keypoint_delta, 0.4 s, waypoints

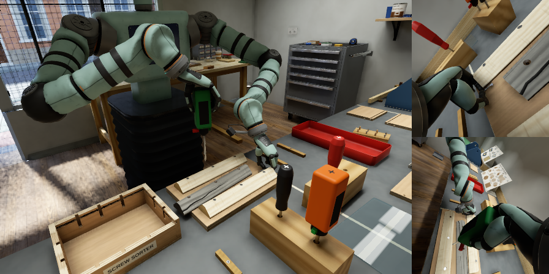R -21 207 620, 1 100 10, 100 -1 3, 37, tips 9 16 104, 17 64 105, 3 67 105. L 170 435 649, -1 100 0, -61 -1 79, 0, tips 15 -32 90, 16 -45 92, 5 -37 57. Base. Camera 1251, -2 43 90, 100 5 0

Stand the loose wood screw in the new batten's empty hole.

R500499500514500500484500499t501524494i500483496m500492498 L506499509501499500501499500t500497499i501504498m500500499 B500500500
